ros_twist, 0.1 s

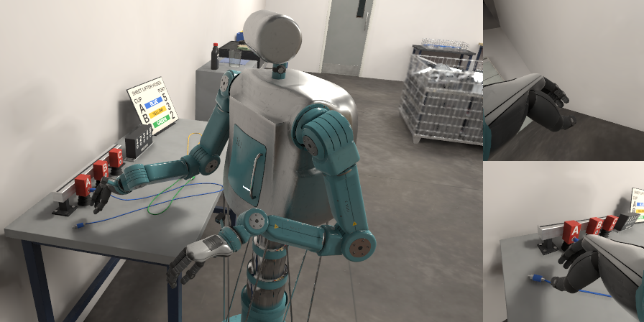R 520 -323 887, 56 -3 -83, 1 -100 4, 31, tips 15 24 124, 21 70 125, 4 69 125. L 400 219 974, 57 -3 -82, -78 -34 -53, 30, tips 15 -24 124, 21 -69 126, 4 -69 125. Base. Camera 622 900 1615, -43 -80 -42, -89 45 6

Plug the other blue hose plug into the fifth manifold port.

right_twist: {linear: {x: 0.023, y: 0.030, z: -0.015}, angular: {x: -0.25, y: -0.09, z: 0.17}}
right_gripper: {position: 0.031}
right_thumb: {thumb_x: 0.000, thumb_y: 0.000, thumb_z: 0.000}
right_index: {index_x: 0.000, index_y: 0.000, index_z: 0.000}
right_middle: {middle_x: 0.000, middle_y: 0.000, middle_z: 0.000}
left_twist: {linear: {x: 0.000, y: 0.000, z: 0.000}, angular: {x: 0.00, y: 0.00, z: 0.00}}
left_gripper: {position: 0.030}
left_thumb: {thumb_x: 0.000, thumb_y: 0.000, thumb_z: 0.000}
left_index: {index_x: 0.000, index_y: 0.000, index_z: 0.000}
left_middle: {middle_x: 0.000, middle_y: 0.000, middle_z: 0.000}
cmd_vel: {linear: {x: 0.000, y: 0.000}, angular: {z: 0.00}}
